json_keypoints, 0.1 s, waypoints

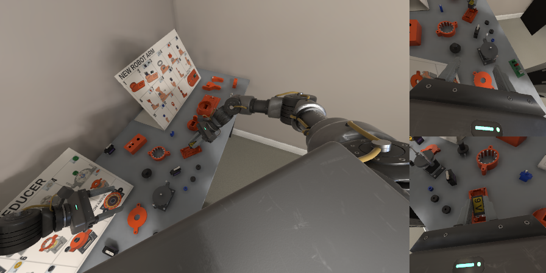R 508 -158 64, 0 78 -63, 100 0 0, 25. L 360 198 160, 16 -75 -64, -98 -21 0, 74. Base. Camera 115 -32 713, 51 -25 -82, -44 -90 0
{"right": {"points": [508.2, -251.3, 139.5, 485.8, -158.1, 63.8, 531.1, -158.2, 63.8]}, "left": {"points": [340.7, 288.1, 237.5, 314.3, 188.2, 160.4, 406.3, 208.3, 160.5]}, "base": [0.0, 0.0, 0.000]}

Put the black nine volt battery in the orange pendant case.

{"right": {"points": [505.5, -232.0, 121.7, 496.0, -138.8, 45.9, 517.4, -139.1, 45.9]}, "left": {"points": [340.7, 288.3, 237.4, 314.4, 188.4, 160.3, 406.3, 208.5, 160.4]}, "base": [0.4, 0.0, 0.000]}
